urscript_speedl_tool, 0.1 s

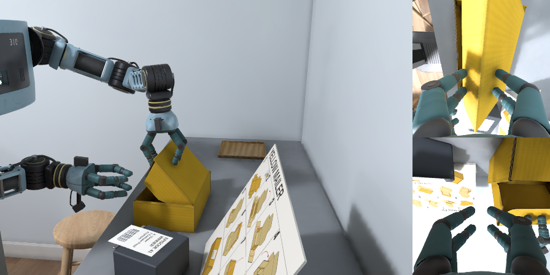R -198 357 809, 99 9 -8, 8 4 100, 19, tips 19 -18 131, 19 18 131, -19 19 131, -19 -18 131. L -109 337 932, 8 100 0, 99 -8 -10, 45, tips 19 30 131, 19 -31 131, -19 -34 131, -19 28 130. Base. Camera 501, 0 28 96, 100 0 0

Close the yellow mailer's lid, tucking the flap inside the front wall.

speedl(in_tool([0.007, -0.084, -0.020, -0.03, 0.40, -1.00]), a=5) # right
rq_move(210) # right
set_thumb([0.000, 0.000, 0.000]) # right
set_index([0.000, 0.000, 0.000]) # right
set_middle([0.000, 0.000, 0.000]) # right
set_ring([0.000, 0.000, 0.000]) # right
speedl(in_tool([0.002, -0.065, 0.061, -0.68, -0.02, -0.01]), a=5) # left
rq_move(187) # left
set_thumb([0.000, 0.000, 0.000]) # left
set_index([0.000, 0.000, 0.000]) # left
set_middle([0.000, 0.013, -0.003]) # left
set_ring([0.000, 0.000, 0.000]) # left
set_base([0.000, 0.000, 0.00])
